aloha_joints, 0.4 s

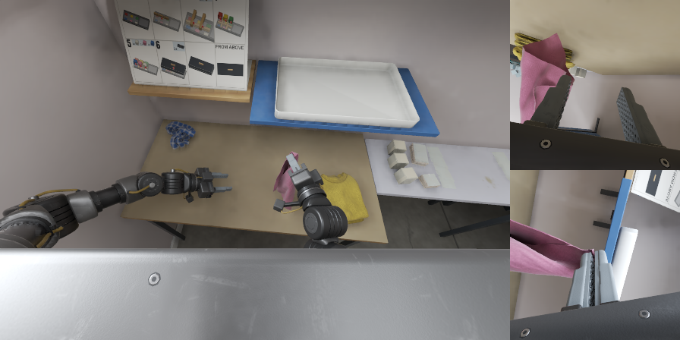R joints -17 5 -36 138 28 -38 47, 433 -108 1134, 95 24 -21, 9 43 90, 3. L joints 33 41 -74 89 -19 7 38, 470 115 909, 27 -82 -51, 94 33 -4, 52. Torso joints 941. Base. Head 0 60. Camera 118 0 1619, 50 0 -87, 0 -100 0
[0.569, 0.717, -1.294, 1.549, -0.327, 0.125, 0.670, 0.47, -0.298, 0.088, -0.620, 2.401, 0.496, -0.663, 0.823, 0.02, 0.941, 0.000, 0.000, 0.000, 0.001, 1.048]

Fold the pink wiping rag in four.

[0.360, 0.667, -1.234, 1.661, -0.045, 0.035, 0.581, 0.19, -0.297, 0.088, -0.620, 2.399, 0.496, -0.663, 0.824, 0.05, 0.941, 0.000, 0.000, 0.000, 0.001, 1.047]
